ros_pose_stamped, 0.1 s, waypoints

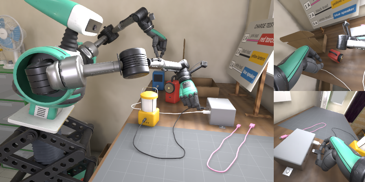R 674 -94 37, 37 -20 -91, -34 -94 7, 4, tips 17 33 106, 18 60 108, 6 46 63, -10 44 56, -23 42 51. L 538 156 247, -2 -11 -99, -96 -28 6, 0, tips 15 -37 124, 16 -57 126, 6 -43 74, -10 -40 66, -22 -39 60. Base. Camera 363 -823 351, 5 95 -29, 100 -6 -1
right_pose: {position: {x: 0.6744, y: -0.0944, z: 0.0375}, orientation: {x: 0.963, y: -0.161, z: 0.204, w: 0.072}}
right_gripper: {position: 0.0044}
right_thumb: {thumb_x: 0.0169, thumb_y: 0.0333, thumb_z: 0.1062}
right_index: {index_x: 0.0184, index_y: 0.0599, index_z: 0.1080}
right_middle: {middle_x: 0.0062, middle_y: 0.0456, middle_z: 0.0628}
right_ring: {ring_x: -0.0102, ring_y: 0.0437, ring_z: 0.0555}
right_little: {little_x: -0.0226, little_y: 0.0425, little_z: 0.0506}
left_pose: {position: {x: 0.5379, y: 0.1561, z: 0.2471}, orientation: {x: 0.801, y: -0.596, z: 0.023, w: 0.052}}
left_gripper: {position: 0.0000}
left_thumb: {thumb_x: 0.0153, thumb_y: -0.0373, thumb_z: 0.1240}
left_index: {index_x: 0.0159, index_y: -0.0569, index_z: 0.1257}
left_middle: {middle_x: 0.0063, middle_y: -0.0435, middle_z: 0.0740}
left_ring: {ring_x: -0.0097, ring_y: -0.0400, ring_z: 0.0659}
left_little: {little_x: -0.0215, little_y: -0.0391, little_z: 0.0596}
base: {forward: 0.0000, left: 0.0000, turn_left: 0.000}

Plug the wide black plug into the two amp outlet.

right_pose: {position: {x: 0.6767, y: -0.0950, z: 0.0379}, orientation: {x: 0.964, y: -0.157, z: 0.202, w: 0.068}}
right_gripper: {position: 0.0000}
right_thumb: {thumb_x: 0.0180, thumb_y: 0.0446, thumb_z: 0.1004}
right_index: {index_x: 0.0210, index_y: 0.0471, index_z: 0.1001}
right_middle: {middle_x: 0.0063, middle_y: 0.0451, middle_z: 0.0621}
right_ring: {ring_x: -0.0103, ring_y: 0.0436, ring_z: 0.0547}
right_little: {little_x: -0.0216, little_y: 0.0415, little_z: 0.0506}
left_pose: {position: {x: 0.5376, y: 0.1560, z: 0.2460}, orientation: {x: 0.803, y: -0.594, z: 0.020, w: 0.051}}
left_thumb: {thumb_x: 0.0154, thumb_y: -0.0371, thumb_z: 0.1240}
left_index: {index_x: 0.0166, index_y: -0.0559, index_z: 0.1252}
left_middle: {middle_x: 0.0063, middle_y: -0.0435, middle_z: 0.0739}
left_ring: {ring_x: -0.0097, ring_y: -0.0400, ring_z: 0.0660}
left_little: {little_x: -0.0210, little_y: -0.0391, little_z: 0.0594}
base: {forward: 0.0005, left: 0.0001, turn_left: -0.001}
